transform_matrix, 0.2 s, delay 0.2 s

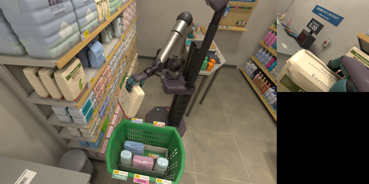R 405 344 1117, 45 31 -84, 69 48 54, 57, tips 17 8 125, 21 79 126, 4 81 126, -12 76 122, -28 77 109. Base. Camera 381 964 1702, -1 -72 -69, -100 0 2
matrix: -0.567 0.690 0.450 0.405 0.824 0.478 0.306 0.344 -0.004 0.544 -0.839 1.117; gripper: 0.057; thumb: 0.017 0.008 0.125; index: 0.021 0.079 0.126; middle: 0.004 0.081 0.126; ring: -0.012 0.076 0.122; little: -0.028 0.077 0.109
base: 0.000 0.000 0.000

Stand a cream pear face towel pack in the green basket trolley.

matrix: -0.832 0.487 0.265 0.314 0.555 0.731 0.397 0.387 0.000 0.478 -0.879 1.061; gripper: 0.037; thumb: 0.016 0.026 0.123; index: 0.021 0.072 0.125; middle: 0.004 0.077 0.125; ring: -0.012 0.074 0.122; little: -0.028 0.076 0.109
